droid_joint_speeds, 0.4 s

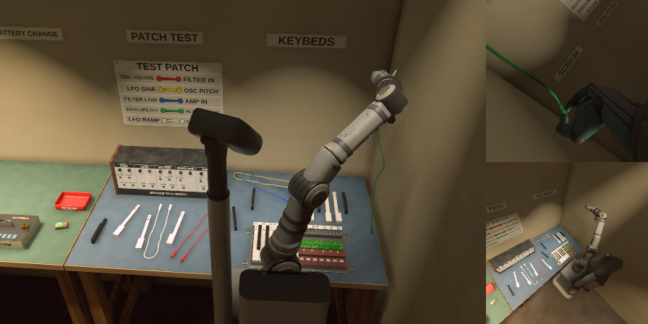R joints 74 8 18 48 60 61 -128, 421 -317 668, 72 -68 -14, 70 71 9, 1, tips 14 29 90, 16 47 92, 5 38 52. Torso joints 571. Base. Camera -845 55 1244, 81 5 -58, 6 -100 0

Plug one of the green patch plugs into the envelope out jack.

[0.00, 0.00, 0.00, 0.00, 0.00, 0.00, 0.00, 1.00, 0.000, 0.000, 0.000, 0.000, 0.000, 0.000, 0.000, 0.000, 0.000, 0.000, 0.000, 0.000, 0.000]
